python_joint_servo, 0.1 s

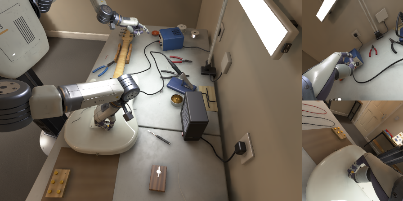R joints 91 13 -115 71 113 -101 -160, 512 -123 82, 0 0 -100, -83 -55 0, 2, tips 15 40 125, 23 51 126, 6 62 126, -10 40 66, -22 39 60. L joints 46 98 -77 135 5 -63 105, 429 465 137, 32 20 -93, -79 -48 -37, 0, tips 33 -78 94, 29 -110 121, 5 -40 64, -10 -37 59, -22 -37 54. Torso joints 640. Base. Camera 791 -405 716, -19 58 -79, 95 31 0
right.servo_j([1.592, 0.231, -2.013, 1.235, 1.973, -1.771, -2.792])
right.gripper.move(0.002)
right.move_thumb(0.015, 0.040, 0.125)
right.move_index(0.023, 0.051, 0.126)
right.move_middle(0.006, 0.062, 0.126)
right.move_ring(-0.010, 0.040, 0.066)
right.move_little(-0.022, 0.039, 0.060)
left.servo_j([0.802, 1.716, -1.350, 2.356, 0.079, -1.108, 1.841])
left.gripper.move(0.000)
left.move_thumb(0.033, -0.078, 0.094)
left.move_index(0.029, -0.110, 0.121)
left.move_middle(0.005, -0.040, 0.064)
left.move_ring(-0.010, -0.037, 0.059)
left.move_little(-0.022, -0.037, 0.054)
torso.move(0.640)
base.move(0.000, 0.000, 0.000)

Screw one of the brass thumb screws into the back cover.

right.servo_j([1.555, 0.301, -1.955, 1.175, 2.121, -1.711, -2.477])
right.gripper.move(0.000)
right.move_thumb(0.016, 0.046, 0.121)
right.move_index(0.022, 0.048, 0.124)
right.move_middle(0.006, 0.055, 0.123)
right.move_ring(-0.010, 0.040, 0.063)
right.move_little(-0.021, 0.039, 0.057)
left.servo_j([0.803, 1.716, -1.348, 2.357, 0.083, -1.109, 1.838])
left.move_thumb(0.033, -0.078, 0.095)
left.move_index(0.029, -0.111, 0.121)
